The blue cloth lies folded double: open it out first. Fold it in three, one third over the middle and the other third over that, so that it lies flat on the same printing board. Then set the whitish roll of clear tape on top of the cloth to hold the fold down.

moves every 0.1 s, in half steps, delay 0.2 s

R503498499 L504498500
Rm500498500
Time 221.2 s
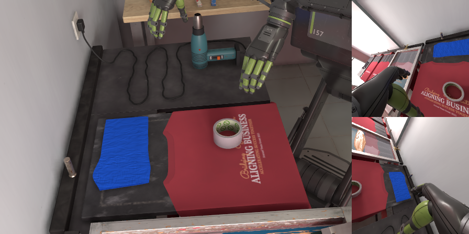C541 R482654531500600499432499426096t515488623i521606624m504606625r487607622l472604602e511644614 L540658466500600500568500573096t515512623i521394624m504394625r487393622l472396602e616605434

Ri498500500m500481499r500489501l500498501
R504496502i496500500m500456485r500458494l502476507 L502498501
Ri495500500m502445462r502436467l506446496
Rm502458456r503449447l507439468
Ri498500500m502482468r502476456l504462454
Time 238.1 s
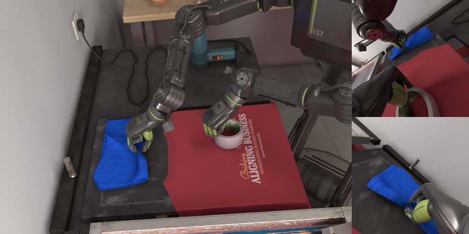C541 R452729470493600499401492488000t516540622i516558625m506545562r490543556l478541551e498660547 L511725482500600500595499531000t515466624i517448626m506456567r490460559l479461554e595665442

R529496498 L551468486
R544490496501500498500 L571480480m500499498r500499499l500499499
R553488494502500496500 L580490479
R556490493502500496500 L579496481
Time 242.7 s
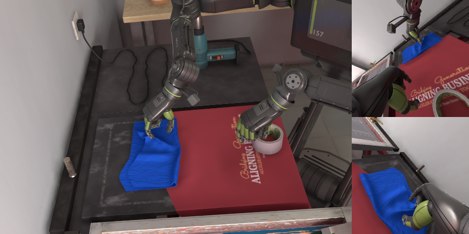C541 R466716479498600500410498457025t515519624i515574625m506543575r490540566l479539560e494653568 L537706454498600500599502512032t515485624i515420626m506457574r490460566l478461559e629653416

R466502546500470500500 L495494458499508502500
R470504541500470500500 L497494472499506502500
R474506537501472498500 L500496487
R479504528500480500500
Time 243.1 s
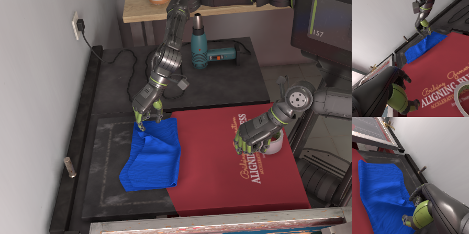C541 R458717490499600500422499437025t515519624i515574625m506543575r490540566l479539560e496652580 L535705443497600500600503505032t515486624i515420626m506457574r490460566l478461559e632652415

R491500514
R501498503
R503498499500500500500
hold
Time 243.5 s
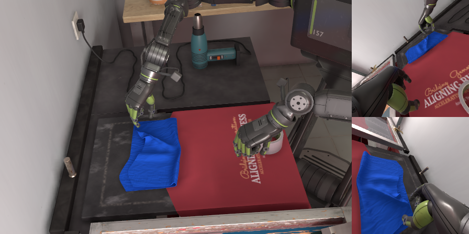C541 R454718494499600500430500428025t515519624i515574625m506543575r490540566l479539560e496652583 L534705442497600500600503504032t515486624i515420626m506457574r490460566l478461559e632652415

hold
R504496502
R504498502
R499508497499496502500
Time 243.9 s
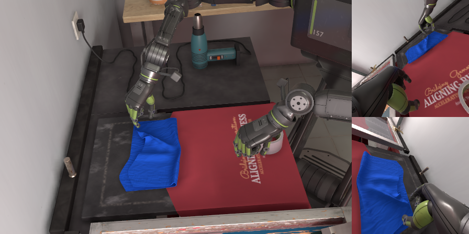C541 R454719494500600500430500428025t515519624i515574625m506543575r490540566l479539560e496652583 L534705442497600500600503505032t515486624i515420626m506457574r490460566l478461559e632652415

R494522493497490503500
R493526490496488505500
R493524490496488505500
R496522494497490503500
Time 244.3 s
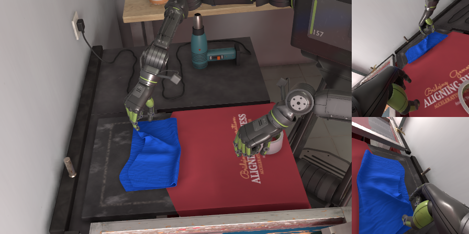C541 R453723493498600498435497424025t515519624i515574625m506543575r490540566l479539560e496654582 L534705442497600500600503505032t515486624i515420626m506457574r490460566l478461559e632652415

R499518497497494503500
R502512501
R502506501
R503502499
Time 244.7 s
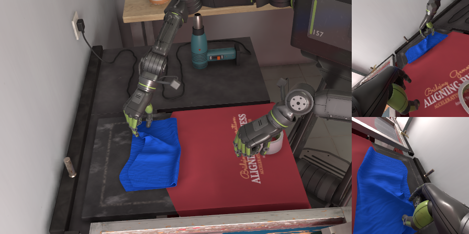C541 R452727492496600496439494421025t515519624i515574625m506543575r490540566l479539560e496656581 L534705442497600500600503505032t515486624i515420626m506457574r490460566l478461559e632652415

hold
R502500501
hold
hold
Rt500501500
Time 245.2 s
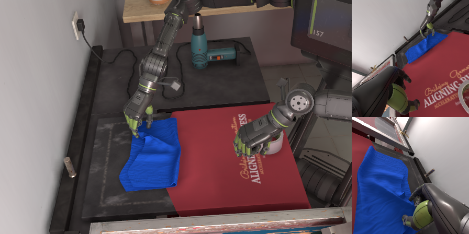C541 R452728492496600496439494421025t515519624i515574625m506543575r490540566l479539560e496656581 L534705442497600500600503505032t515486624i515420626m506457574r490460566l478461559e632652415

R503500499
R503502499
hold
hold
Rt501502501
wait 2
Rt501502500
Rt501505499i500496500
Rt501508499m500500499l500500499
Rt501513497i501491498m500500497r500500497l500500498
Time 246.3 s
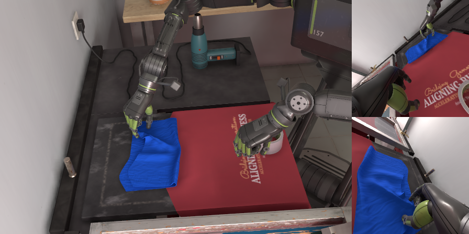C541 R452728492496600496439495421025t515519625i515574625m506543575r490540566l479539560e496656580 L534705442497600500600503505032t515486624i515420626m506457574r490460566l478461559e632652415

Rt501518496i501487497l500500497
Ri501488497m500500497r500500497
Rt501510498m500500497r500500497l501501497
Rt500506499i500495499m500500497r500500497
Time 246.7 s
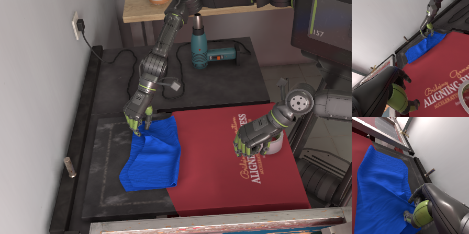C541 R452728492497600496439495421006t516532622i516563623m507543572r490540564l479539557e496656580 L534705442497600500600503505032t515486624i515420626m506457574r490460566l478461559e632652415

R504498502t500505500m500500497r500500497l501501498
R504500502i500496500m500500497r500500497l500500498
Rt500503500i500498500m500500497l500500498
Rt500501500i500499500m500500497r500501497l500500498
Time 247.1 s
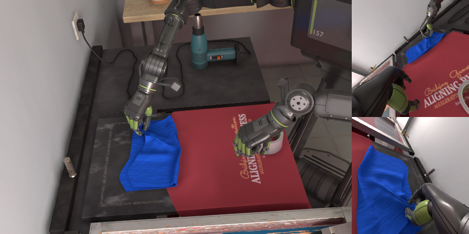C541 R452729492496600496439494421000t516538622i516559623m507543568r490540560l479540554e496656580 L534705442497600500600503505032t515486624i515420626m506457574r490460566l478461559e632652415

R500502500t500499501i500500501l500501498
Rt500498501i500501501m500501499r499502500l500501499
R502502501t500497501i500502501m500501501l500500501
Rt500499501i500499500m500500503r500501502l500499502
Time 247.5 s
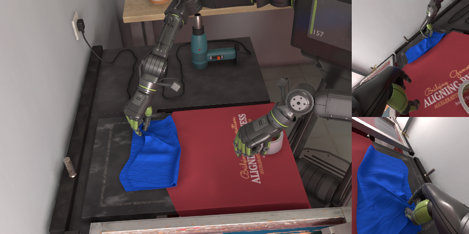C541 R452729492496600495439494421000t516537623i516560624m507544565r490541558l479541552e496656580 L534705442497600500600503505032t515486624i515420626m506457574r490460566l478461559e632652415

Rt500500501r500500502
Rt499502500i500496499
Rt500507498i501492498m500500499r500500499l500501500
Rt501510497i502489497m500501498r500501498l500501499
Rm500500497l501501498
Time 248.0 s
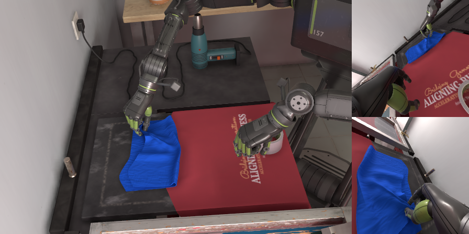C541 R452729492496600495439494421000t516537623i516559624m507544567r490541560l478540554e496656580 L534705442497600500600503505032t515486624i515420626m506457574r490460566l478461559e632652415

Rt500510497i501490497m500501498r500501498l500501498
Rt500511496i501490496m500501498r500501498
hold
Ri502490496
Rm500500499
R503500499
R508488484506498507500
R514472465511494514500
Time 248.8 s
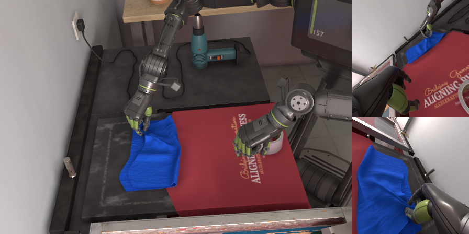C541 R452729492496600496439494421000t516538623i516557624m507545563r490543556l478542551e496656580 L534705442497600500600503505032t515486624i515420626m506457574r490460566l478461559e632652415

R528454449515492520500
R542444442520492524500
R556446446521492527500
R566450453520490529500e496480447
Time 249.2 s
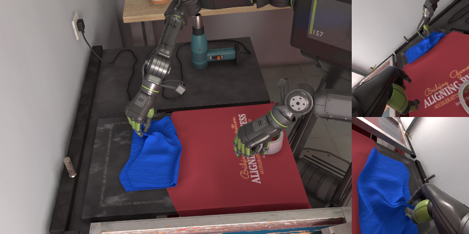C541 R454724485488599503442495419000t516538623i516557624m507545563r490543556l478542551e495655575 L534705442497600500600503505032t515486624i515420626m506457574r490460566l478461559e632652415

R576460464520490529500
R582468474519490526500
R581478487514482522500t500511497
R578488498510474516500
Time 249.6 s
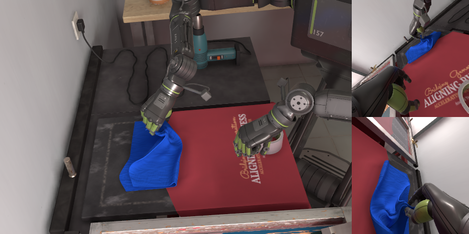C541 R467713475466593516448496414000t516538623i516557624m507545563r490543556l478542551e494651565 L534705442497600500600503505032t515486624i515420626m506457574r490460566l478461559e632652415

R578494507507470510500
R579498514505468504500e499496517
R581506524504466502500e499498526
R582512531502466501500i502488496e500500529
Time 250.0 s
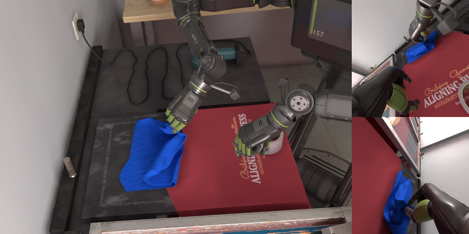C541 R486709474450586514468497405000t517540623i516558625m507545563r490543556l478542551e494651563 L534705442497600500600503505032t515486624i515420626m506457574r490460566l478461559e632652415

R577520542502468501500
R571524550502468501500
R562530562503466499500
R551534567503466499500t499510496
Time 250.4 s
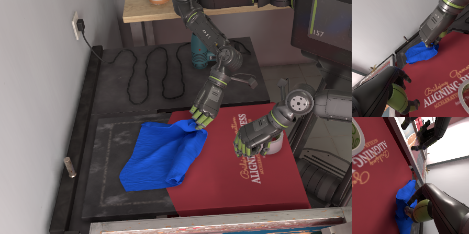C541 R501712480447585504490498401000t517540623i516559625m507545563r490543556l478542551e494651569 L534705442497600500600503505032t515486624i515420626m506457574r490460566l478461559e632652415

R537536568502470501500
R525536565500472500500
R515530553500476500500
R508522541502482501500
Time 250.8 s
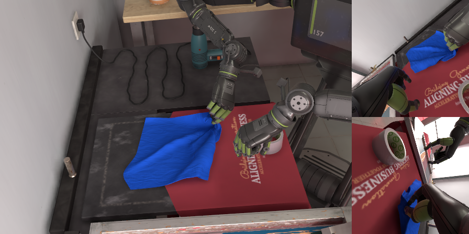C541 R512721495446584490517499401000t518540623i516559625m507545563r490543556l478542551e498655589 L534705442497600500600503505032t515486624i515420626m506457574r490460566l478461559e632652415

R504512524
hold
R502500501500500500500
hold
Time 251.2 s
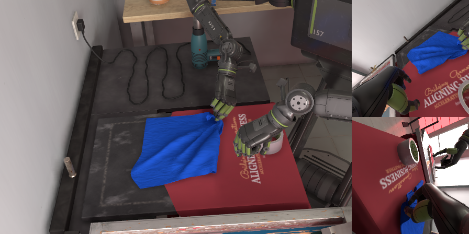C541 R513725503447584485528500404000t519540623i516559625m507545563r490543556l478542551e501654596 L534705442497600500600503505032t515486624i515420626m506457574r490460566l478461559e632652415

hold
hold
L483508508500502500500t500496500i500504500
L462518516500504500500t500495500
L447528524499506502500t500486498i501513498m500500498r500500498l501500499
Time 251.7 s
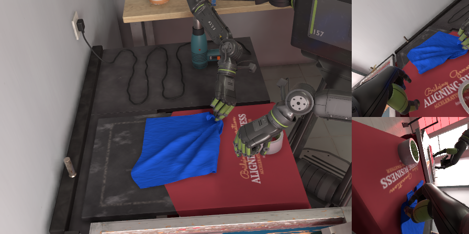C541 R513725503447584485528500404000t519540623i516559625m507545563r490543556l478542551e501654597 L534705442497600500600503504032t515486624i515420626m506457574r490460566l478461559e630653416

L439530527499506502500t500495500i500506499m500499500r500500501l501500500
L438532529499506502500t500487498i501514497m500500498r500500498l500500498
L439528527498508504500t499505501i499495501m500500501r500500501l500500501
L445526523
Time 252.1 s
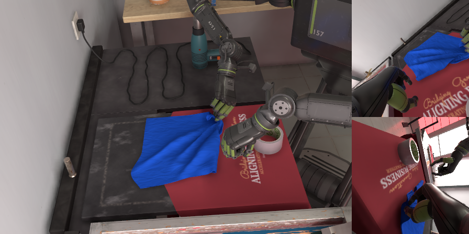C541 R513725503447584485528500404000t519540623i516559625m507545563r490543556l478542551e501654597 L523711446497600500600503501017t515476623i516430625m506456573r490460565l479461559e621656420

L453524520499504502500
L464518516499504502500
L472512513499504502500
L486506507t501501500
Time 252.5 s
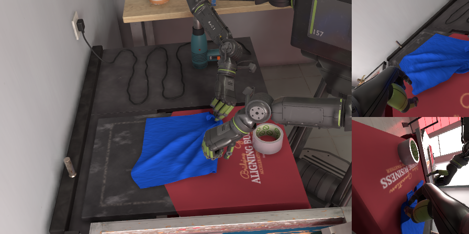C541 R513725503447584485528500404000t519540623i516559625m507545563r490543556l478542551e501654596 L510718452496600500600504496023t514479624i515426626m506456574r490460566l479461560e609660427

hold
hold
hold
L502500501
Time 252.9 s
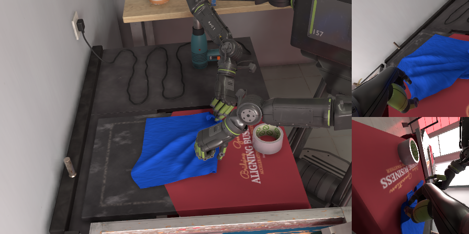C541 R513725503447584485528500404000t519540623i516559625m507545563r490543556l478542551e501654596 L506720454495600500600505494024t515481624i515425626m506456574r490460566l479461560e606661430

L500512500502500501500
L498526499
L499530497501498503500
L501526498
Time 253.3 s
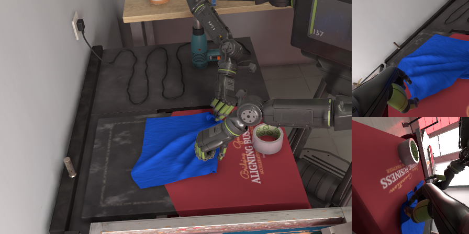C541 R513725503447584485528500404000t519540623i516559625m507545563r490543556l478542551e501654596 L506721454495600500600505494025t515481624i515425626m506456574r490460566l479461560e605662431

L503516499
L502506501
L502504501
L502504501
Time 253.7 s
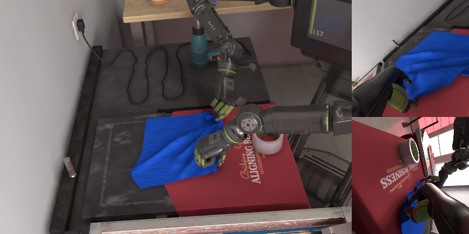C541 R513725503447584485528500404000t519540623i516559625m507545563r490543556l478542551e501654596 L505727453494600501600506495025t515481624i515425626m506456574r490460566l479461560e605666432

L502502501
L502502501
hold
hold
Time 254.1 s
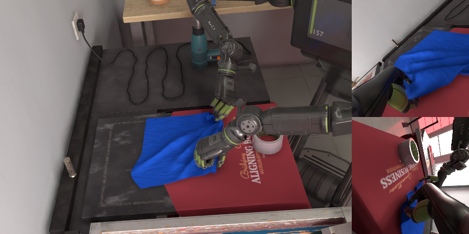C541 R513725503447584485528500404000t519540623i516559625m507545563r490543556l478542551e501654596 L505728453494600501600506495025t515481624i515425626m506456574r490460566l479461560e605666432

hold
L503498499
L503500499
L503502499
L504504502
L504504502
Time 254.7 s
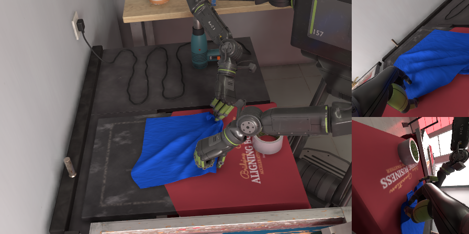C541 R513725503447584485528500404000t519540623i516559625m507545563r490543556l478542551e501654596 L505729453494600501600506495025t515481624i515425626m506456574r490460566l479461560e605666433

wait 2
Lt500498500i500503500
Lt500492499i501509499m500500499r500500499l500500499
Lt501487498i502514497m500500497r500500497l501500497
Lt501485497i502515497
L502504501t501488497i501512497m500500497r500500497
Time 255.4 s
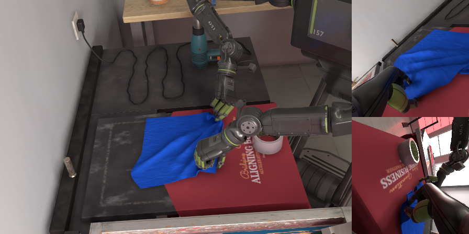C541 R513725503447584485528500404000t519540623i516559625m507545563r490543556l478542551e501654596 L505729453494600501600506495020t515478624i515429625m506457573r490460565l479461559e605667433

Lt501491498i501509498m500500497r500500497l501500497
Lm500500497
L506502501t500495500i500507499m500500497r500500497
L506504501t500495499i500508498m500500497r500499497l500500498
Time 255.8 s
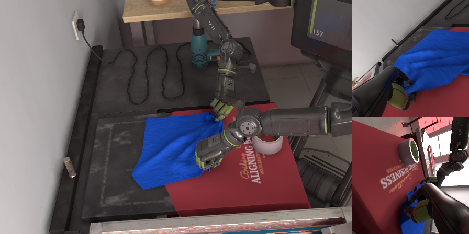C541 R513725503447584485528500404000t519540623i516559625m507545563r490543556l478542551e501654596 L505730453493600501600507495003t516466621i516439623m506457570r490460562l479461556e605667433

Lm500500497l500500498
Lt500497500i501506499m500500497r500499497
L504506500t500500501i500504500l500499499
Lt500496499i501508498m500499498r499499499
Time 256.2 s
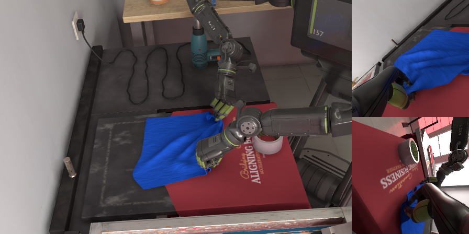C541 R513725503447584485528500404000t519540623i516559625m507545563r490543556l478542551e501654596 L505730453493600501600507495002t515464622i516439624m507456566r490459559l479461553e605667433

Lt501491497i502511497r499499499l500499499
Lt501490497r500499499l500499499
Lr500499499
L507506499r500499499l500499499
hold
Li502511497
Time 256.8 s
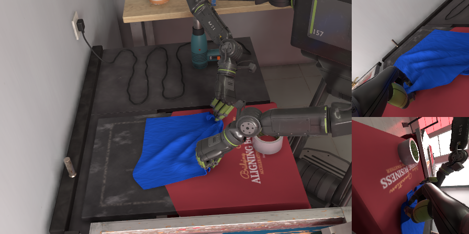C541 R513725503447584485528500404000t519540623i516559625m507545563r490543556l478542551e501654596 L505729453493600501600507495001t515464623i516440624m507455563r490457556l478458551e605667433

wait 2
R500492500503510495500 L506488501500498496500i501512496
R496486500503522488500 L505472498499496493500t501491497
R494482499502526486500e494488489 L501458498498494495500
R493480501502528486500 L498454499500492496500
R493480501501528487500 L496454498500492496500
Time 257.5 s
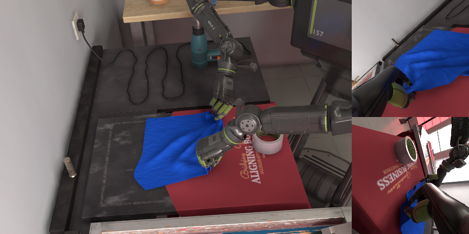C541 R512724503451587491517500401000t518540623i516559625m507545563r490543556l478542551e500653595 L505726453496600500600504497001t515464623i516441624m507456563r490457556l478458551e604663432

R493480501501528487500 L497456497499492497500
R490478502500528487500 L495458496499490497500
R490476502500528487500 L494460495502490496500
R492478503499528488500 L494462495501490498500
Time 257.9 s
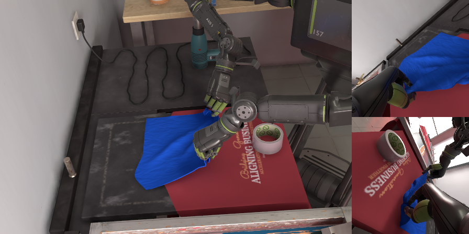C541 R511720504461592501496500400000t518540623i516558625m507545563r490543556l478542551e500651594 L504717452499600500600501504001t515464623i516441624m507456563r490457556l478458551e602658433

R493480501501524489500 L495466496499492497500
R497488501501514494500 L499478497m500499500
L501490498500498500500
hold
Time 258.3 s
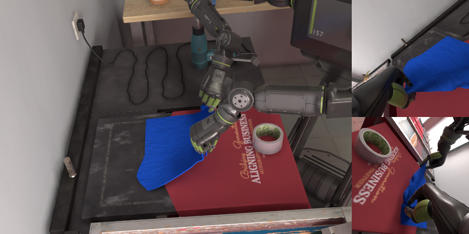C541 R509716504470595507477500403000t517539623i516558625m507545563r490543556l478542551e499650593 L502709452501600500599499510001t515464623i516441624m507456563r490457556l478458551e600654434

R502498501500500500500
hold
hold
hold
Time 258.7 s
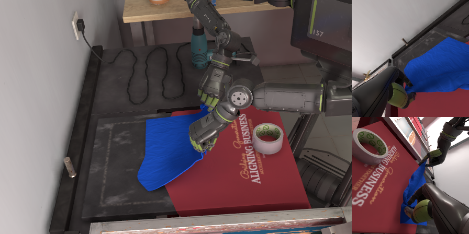C541 R509716504470595507476500403000t517539623i516558625m507545563r490543556l478542551e499650594 L502709451501600500599499511001t515464623i516441624m507455563r490457556l478458551e600654434

hold
R511496501499500497500 L521500492
R520496500499500493500 L542504484499500502500
R524496500500500491500 L554508479
R526500501498502490500 L557514478501500503500
R524506500497502492500 L555522481
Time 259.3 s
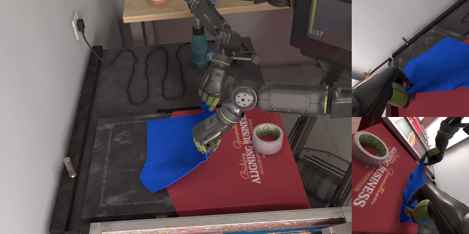C541 R511716504474596507476500403000t517539623i516558625m507545563r490543556l478542551e499650594 L508710449500600499599500511001t515464623i516441624m507455563r490457556l478458551e607654428

R521514503499500493500 L550532488
R516524503499500493500 L536544493
R510530502499500493500 L523550493
R504532502 L510546493
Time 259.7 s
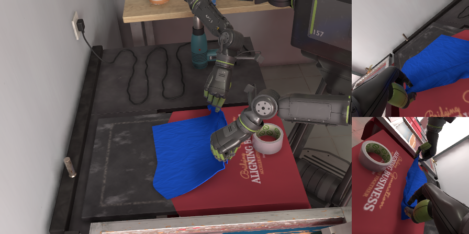C541 R515718504479598505476500403000t517539623i516558625m507545563r490543556l478542551e499651594 L517715446499600500599501511001t516464623i516441624m507455563r490457556l478458551e614656423

R501526503499500497500 L503534495
R499514502 L501518498t500490497
R501504503 L502504501
hold
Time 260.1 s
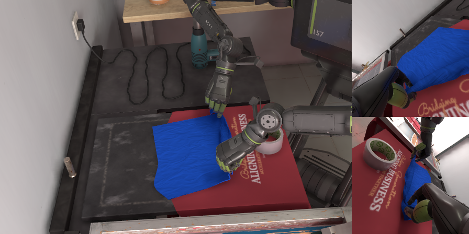C541 R516725504483599504476500403000t517539623i516558625m507545563r490543556l478542551e500654593 L520726445500600500599500511001t516464623i516441624m507455563r490457556l478458551e616662423

hold
hold
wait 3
L501498498t500495498i501506498m500501502r500500501l500500501
Lt499507501i500494501m500503504r500503503l501503503
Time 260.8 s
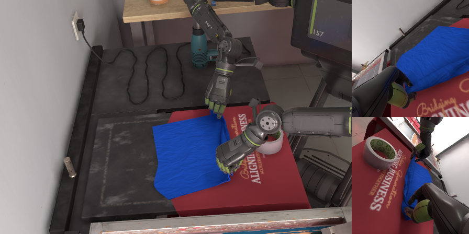C541 R516725504483598504476500403000t517539623i516558625m507545563r490543556l478542551e500654593 L520726445500600500599500511001t516464623i516441624m507455563r490457556l478458551e616662423

Lt499517501i499484501m500501509r500502506l501502505
Lt499518501i499482501m500500506l501502507
Lm500500504r500500504
Lt500505500i500495500m499500504
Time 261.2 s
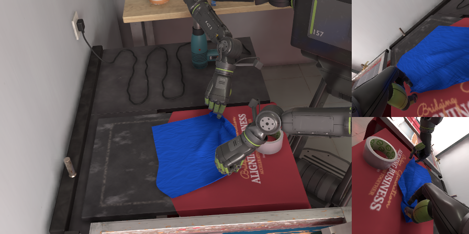C541 R516725505483598504476500403000t517539623i517558625m507545563r490543556l478542551e500654594 L520726444500600500599500511021t515478624i515428625m507457570r490460561l479461556e616662424

Lr500500502l500500502
Lr500500502
L500496500r500500502
L497496501r500500502
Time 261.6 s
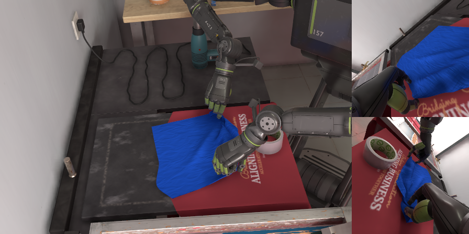C541 R516725505483598504476500403000t517539623i517558625m507545563r490543556l478542551e500654594 L520726444500600500599500511028t515483624i515423625m506457574r490460564l479461559e616662424

L489488499
L484480497
L476466495
L473454496
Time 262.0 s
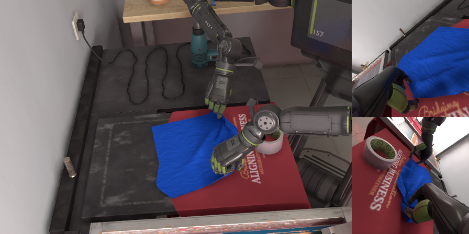C541 R516725505483598504476500403000t517539623i517558625m507545563r490543556l478542551e500654594 L518724444500600500599500511028t515483624i515423625m506457574r490460566l478461560e615662424

L478452496
L484456497
L492472498
hold
